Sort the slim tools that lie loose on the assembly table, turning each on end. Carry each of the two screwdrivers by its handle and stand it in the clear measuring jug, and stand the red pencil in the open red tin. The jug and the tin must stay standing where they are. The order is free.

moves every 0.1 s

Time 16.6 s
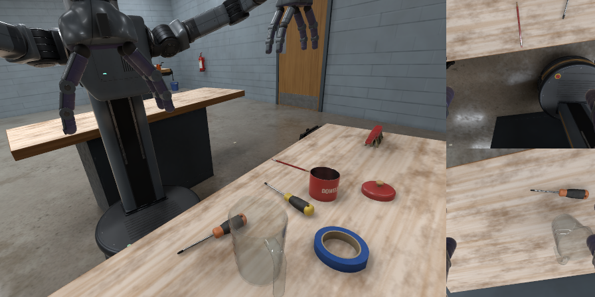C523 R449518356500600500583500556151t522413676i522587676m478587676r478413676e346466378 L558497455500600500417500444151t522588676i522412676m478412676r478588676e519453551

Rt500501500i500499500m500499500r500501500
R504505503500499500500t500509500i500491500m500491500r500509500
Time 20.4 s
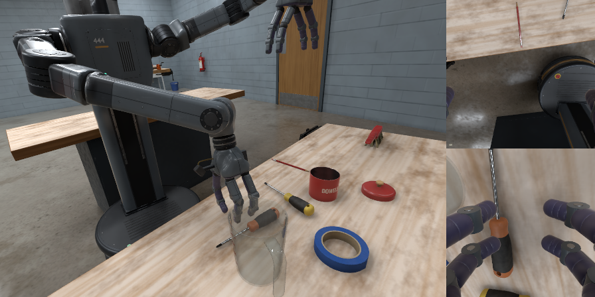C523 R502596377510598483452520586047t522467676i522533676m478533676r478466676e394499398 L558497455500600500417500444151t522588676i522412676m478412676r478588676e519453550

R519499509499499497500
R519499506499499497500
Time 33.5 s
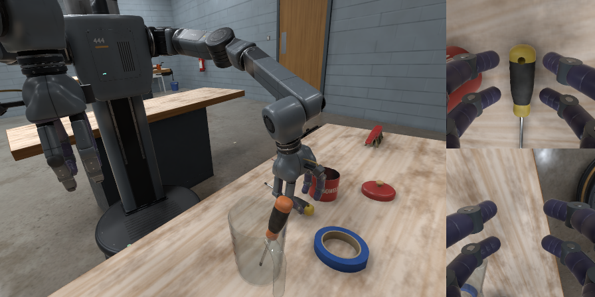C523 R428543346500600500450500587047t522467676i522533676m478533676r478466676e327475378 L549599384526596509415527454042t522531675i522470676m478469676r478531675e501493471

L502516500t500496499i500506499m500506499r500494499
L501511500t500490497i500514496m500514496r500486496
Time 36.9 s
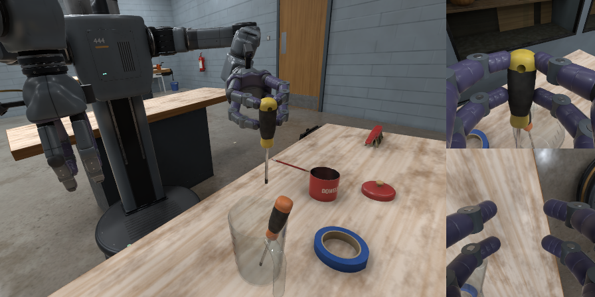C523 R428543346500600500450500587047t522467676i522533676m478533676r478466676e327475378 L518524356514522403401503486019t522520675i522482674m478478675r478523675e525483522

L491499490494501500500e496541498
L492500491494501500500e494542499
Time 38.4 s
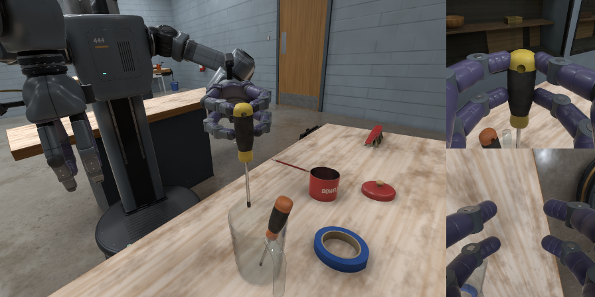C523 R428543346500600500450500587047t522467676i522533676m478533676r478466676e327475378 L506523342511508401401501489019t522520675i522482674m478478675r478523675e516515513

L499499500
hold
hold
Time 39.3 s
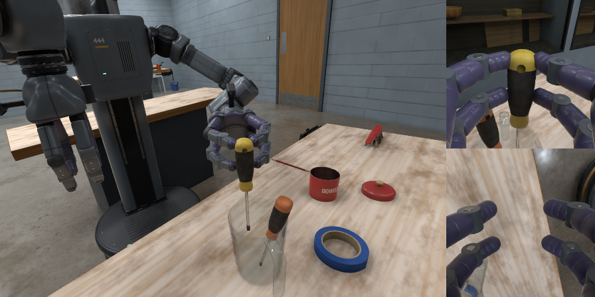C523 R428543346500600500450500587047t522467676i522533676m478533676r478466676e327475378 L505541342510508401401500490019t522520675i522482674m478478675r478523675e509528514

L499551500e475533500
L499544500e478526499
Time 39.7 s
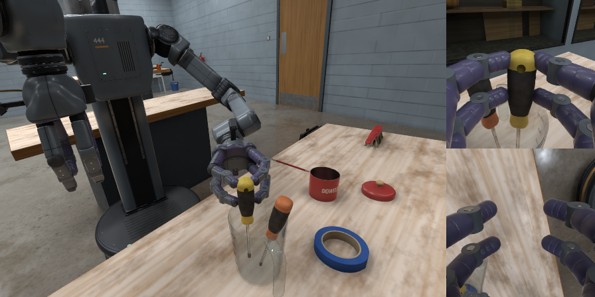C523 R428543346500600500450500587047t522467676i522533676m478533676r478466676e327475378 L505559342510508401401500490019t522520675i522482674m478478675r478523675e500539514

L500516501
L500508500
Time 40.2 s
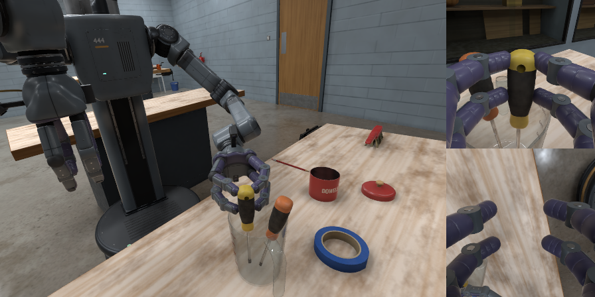C523 R428543346500600500450500587047t522467676i522533676m478533676r478466676e327475378 L505562342510507401401500490019t522520675i522482674m478478675r478523675e499541513

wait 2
L501500501
hold
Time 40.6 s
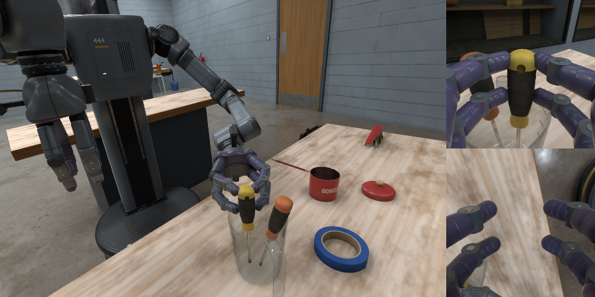C523 R428543346500600500450500587047t522467676i522533676m478533676r478466676e327475378 L505562342510507401401500490019t522520675i522482674m478478675r478523675e499541514

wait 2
Lt500488495i500516494m500518493r500480492
Lt500496499i500505499m500506499r500493498
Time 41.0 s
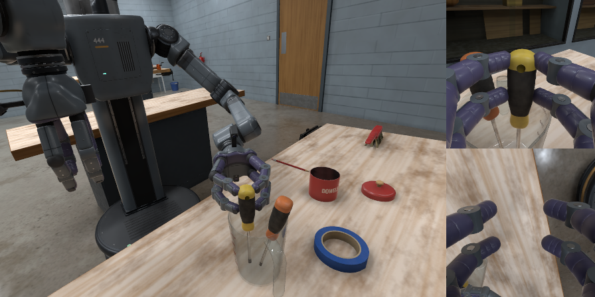C523 R428543346500600500450500587047t522467676i522533676m478533676r478466676e327475378 L505562342510507401401500490019t522520675i522482674m478478675r478523675e499541514

Lt500501500i500499500m500499500r500501500
Lt500502500i500498500m500498500r500502500
Lt500503500i500498500m500497500r500503500
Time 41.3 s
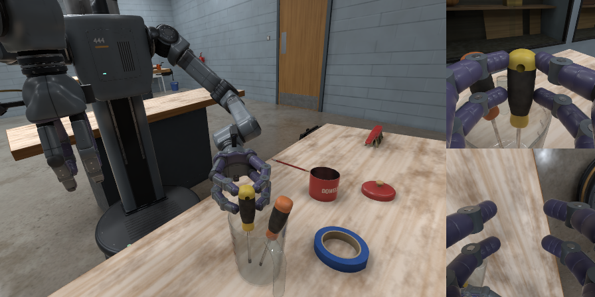C523 R428543346500600500450500587047t522467676i522533676m478533676r478466676e327475378 L505562342510507401401500490023t522522675i522480675m478476675r478525675e499541514

Lt500504500i500497500m500497500r500504500
Lt500507500i500491500m500494500r500507500
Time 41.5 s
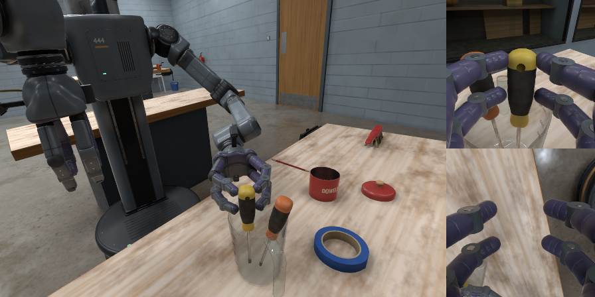C523 R428543346500600500450500587047t522467676i522533676m478533676r478466676e327475378 L505562342510507401401500490026t522524675i522478675m478474675r478526675e499541514

Lt500507501r500504501
Li500493501r500503501
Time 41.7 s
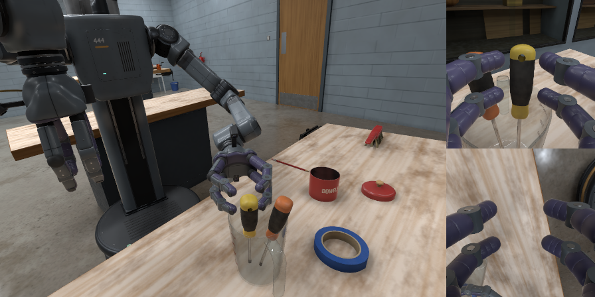C523 R428543346500600500450500587047t522467676i522533676m478533676r478466676e327475378 L505562342510507401401500490037t522529675i522472675m478471675r478530675e499541514

hold
L500499501
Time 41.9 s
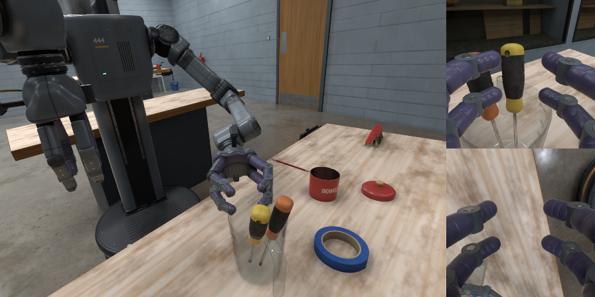C523 R428543346500600500450500587047t522467676i522533676m478533676r478466676e327475378 L505562342510507401401500490042t522531676i522470676m478469675r478531676e499541514

L499497510i500499500m500499500
L497493521e497508522
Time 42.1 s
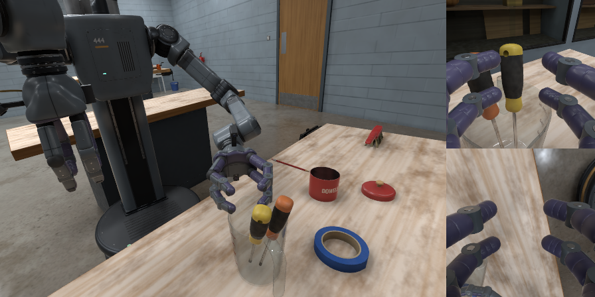C523 R428543346500600500450500587047t522467676i522533676m478533676r478466676e327475378 L505562344510507401401500490042t522531676i522469676m478469675r478531676e499541516

L496487533t500501500e495510533
L496482541e495509542
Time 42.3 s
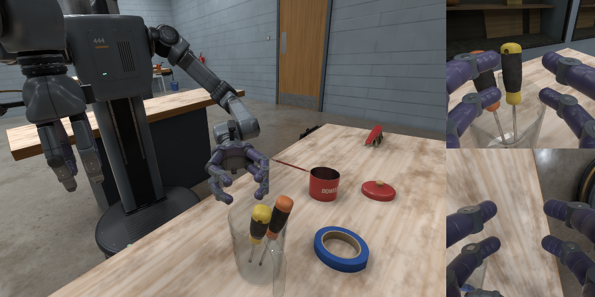C523 R428543346500600500450500587047t522467676i522533676m478533676r478466676e327475378 L504559351511508401401500489043t522531676i522469676m478469675r478531676e498543523

L495478541e497504542
L495476535e498501537
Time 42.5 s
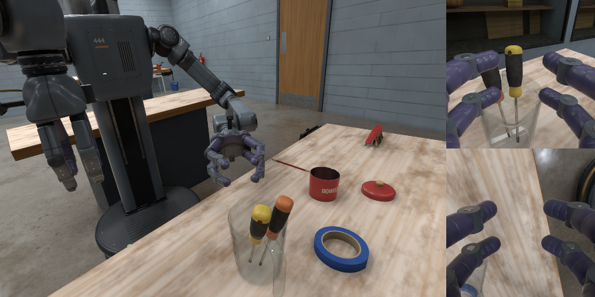C523 R428543346500600500450500587047t522467676i522533676m478533676r478466676e327475378 L504555360511508401401500489043t522532676i522469676m478469675r478531676e497545532

L497480526e499498527
L498485517e500498518
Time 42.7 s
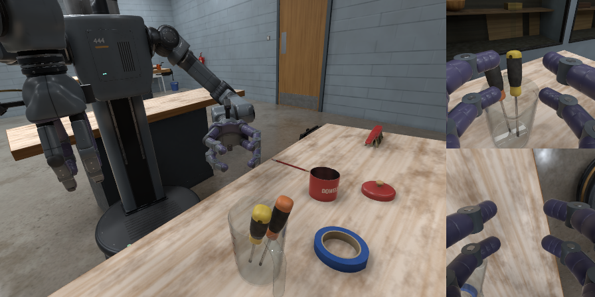C523 R428543346500600500450500587047t522467676i522533676m478533676r478466676e327475378 L503550366510508401401500489043t522532676i522469676m478469675r478531676e497544538

L499492508e500499509
L499498502e500499503
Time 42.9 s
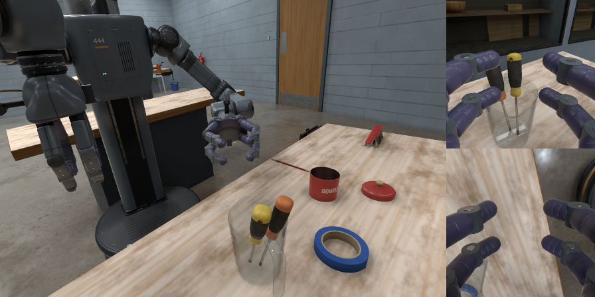C523 R428543346500600500450500587047t522467676i522533676m478533676r478466676e327475378 L503548369510508401401500490043t522532676i522469676m478469675r478531676e497544541

R500500500 Le500499500
L500500500
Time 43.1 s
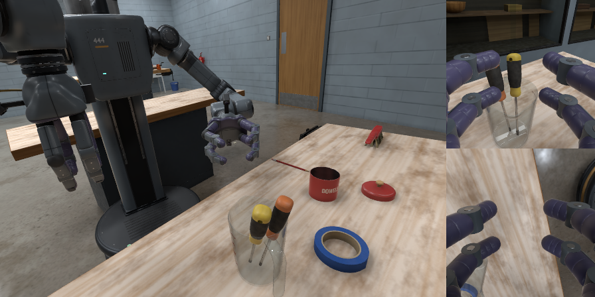C523 R428543346500600500450500587047t522467676i522533676m478533676r478466676e327475378 L503548368510507401401500490043t522532676i522469676m478469675r478531676e497544541

Li500499500
Lt500508502i500491502m500492502r500508502
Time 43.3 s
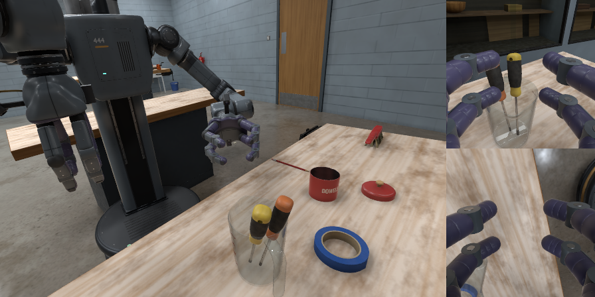C523 R428543346500600500450500587047t522467676i522533676m478533676r478466676e327475378 L503548369510507401401500490044t522532676i522469676m478469675r478531676e497544541

Lt500526505i500474505m500474505r500526505
Lt500543503i500459503m500456503r500541503
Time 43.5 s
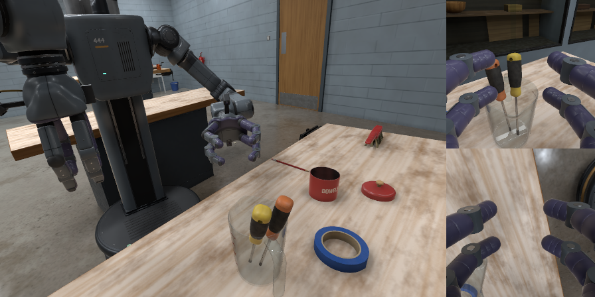C523 R428543346500600500450500587047t522467676i522533676m478533676r478466676e327475378 L503548369510507401401500490065t522543679i522458679m478459678r478541679e497544541

Lt500544498i500457498m500457499r500544498
Lt500526496i500469495m500469495r500531495
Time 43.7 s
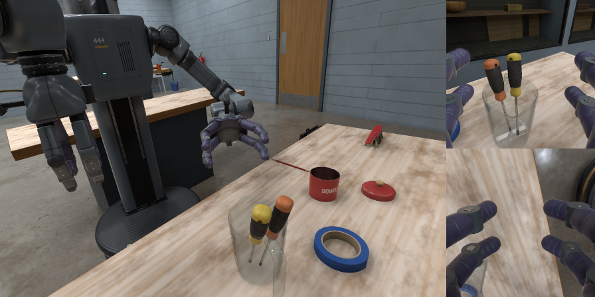C523 R428543346500600500450500587047t522467676i522533676m478533676r478466676e327475378 L503548369510507401401500490127t522575680i522429680m478427680r478571680e497544541

Lt500514496m500485496
Lt500506498
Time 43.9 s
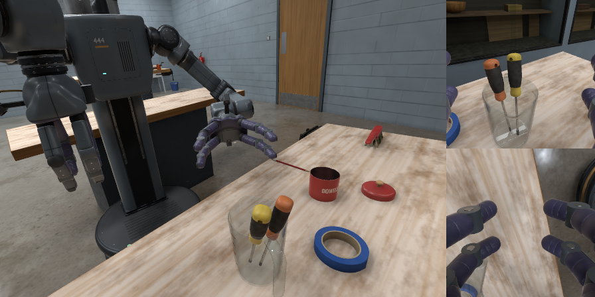C523 R428543346500600500450500587047t522467676i522533676m478533676r478466676e327475378 L503548369510507401401500490151t522585677i522415677m478414677r478585677e497544541

hold
Lt500498500i500501500m500501500r500499500
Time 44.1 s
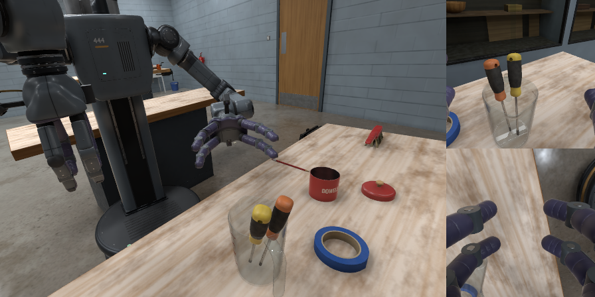C523 R428543346500600500450500587047t522467676i522533676m478533676r478466676e327475378 L503548369510507401401500490151t522589676i522413676m478413676r478587676e497544541

L505502507t500484500i500510500m500510500r500490500
L511505515501499500500t500487500i500512500m500511500r500489500
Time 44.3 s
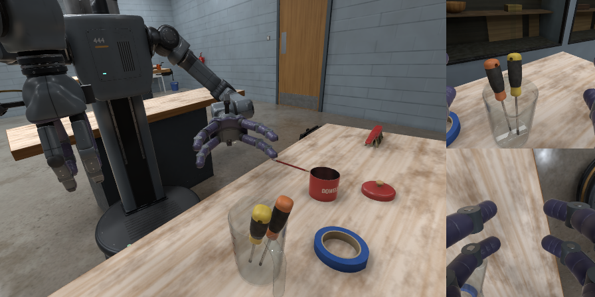C523 R428543346500600500450500587047t522467676i522533676m478533676r478466676e327475378 L503548370511507401401500489146t522583677i522417677m478416677r478583677e498543542

L518509525504498501500t500490499i500511499m500510499r500490499
L524512532508497501500t500495499i500510499m500510499r500490499
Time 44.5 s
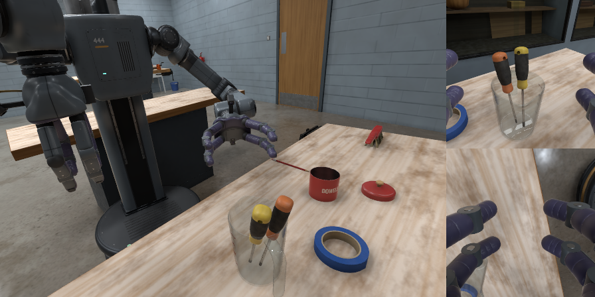C523 R428543346500600500450500587047t522467676i522533676m478533676r478466676e327475378 L507550375512510401401499488129t522574676i522426676m478425676r478575676e499541547

L528513537513495502500t500495500i500511500m500511500r500489500e508482530
L530514539518492503500t500495500i500512500m500512500r500488500e505483527
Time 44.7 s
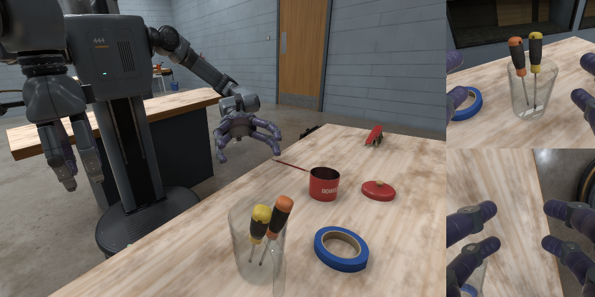C523 R428543346500600500450500587047t522467676i522533676m478533676r478466676e327475378 L514554383515519403401500484119t522571676i522432676m478431676r478568676e501537553

L531514539521491504500t500494500i500513500m500512500r500488500e506482521
L531514539523490506500t500492500i500512500m500512500r500488500e510479515
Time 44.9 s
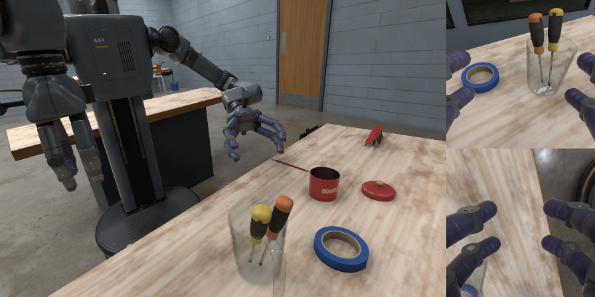C523 R428543346500600500450500587047t522467676i522533676m478533676r478466676e327475378 L521557392521534408402500478108t522567676i522440676m478439676r478561676e502532558

L531515539524490507500t500492500i500512500m500512500r500488500e513478509
L532514538524490508500t500491500i500512497m500512500r500488499
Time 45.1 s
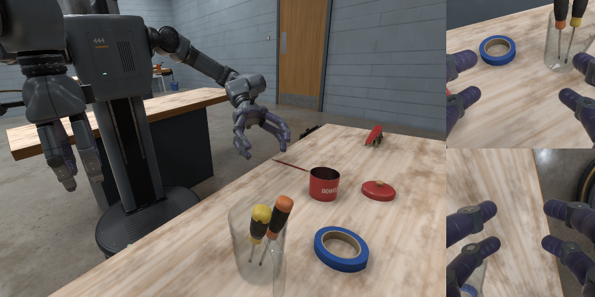C523 R428543346500600500450500587047t522467676i522533676m478533676r478466676e327475378 L528561400525551418404500471095t522562676i522447676m478446676r478553676e505527561

L533514538524489509500t500491500i500512492m500512494r500488493
L532515539523489509500t500491500i500513485m500512488r500488487
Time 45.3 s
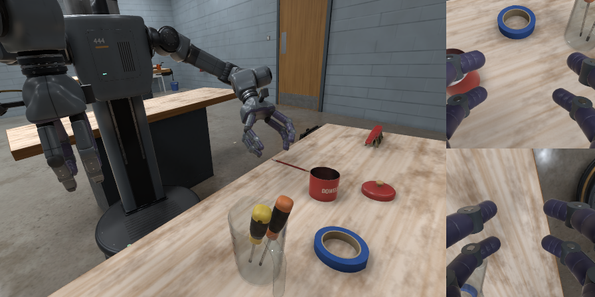C523 R428543346500600500450500587047t522467676i522533676m478533676r478466676e327475378 L535565409527566430407499463080t522556676i522456672m478454674r478545674e508523561

L532515539523490510500t500491500i500512483m500513481r500487482
L533516538523490512500t500488493i500511489m500511486r500489487
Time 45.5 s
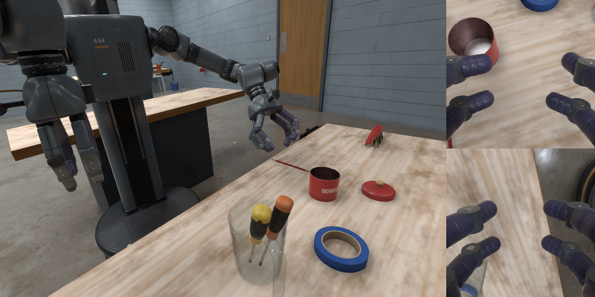C523 R428543346500600500450500587047t522467676i522533676m478533676r478466676e327475378 L542569418527578444410500456065t522550676i522465661m478464663r478536663e510520560

L533516537522490513500t500488488i500510495m500510492r500490493
L532518537522490513500t500488484i500503499m500508498r500493498
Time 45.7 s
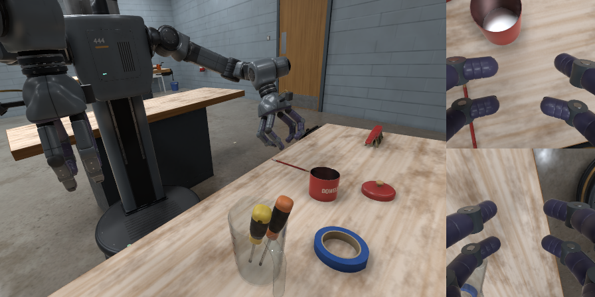C523 R428543346500600500450500587047t522467676i522533676m478533676r478466676e327475378 L549573427523588460414499449050t522541669i522471656m478470656r478530656e512519557

L531522536521490513500t500488487i500504500
L530527533520490514500t500491492e503510470
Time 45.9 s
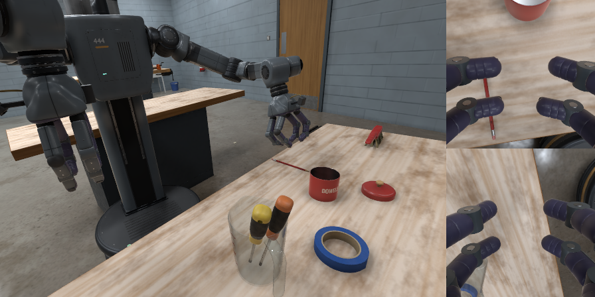C523 R428543346500600500450500587047t522467676i522533676m478533676r478466676e327475378 L556577435517595475418500443040t522533659i522473656m478474656r478526656e513519553

L525535528518491513500t500493497
L519543522515492511500t500504502i500503499m500503499r500497499
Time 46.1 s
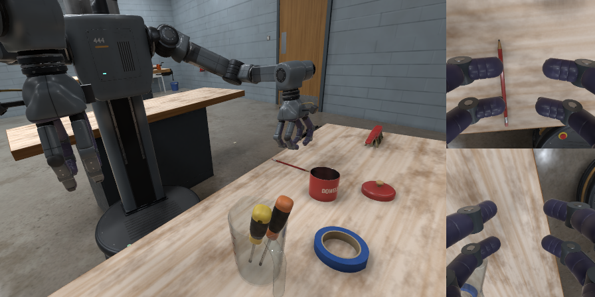C523 R428543346500600500450500587047t522467676i522533676m478533676r478466676e327475378 L562585442508599489422499437034t522528656i522475656m478475656r478525656e513522546

L514546516510495508500t500499500i500501500m500500501r500499500
L508544510505497504500t500497498i500503498m500503499r500497499
